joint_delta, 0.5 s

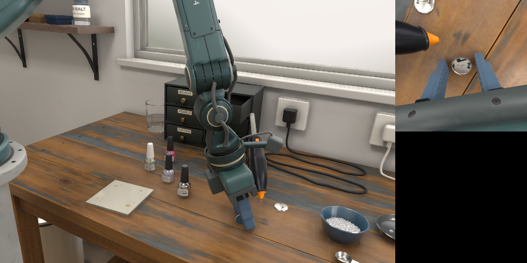R joints 49 48 122 0 -10 0, 296 -338 15, 22 -25 -94, -75 -66 0, 40. Camera -197 -491 368, 83 44 -35, 48 -88 4

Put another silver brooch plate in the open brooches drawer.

R498495505502497501460
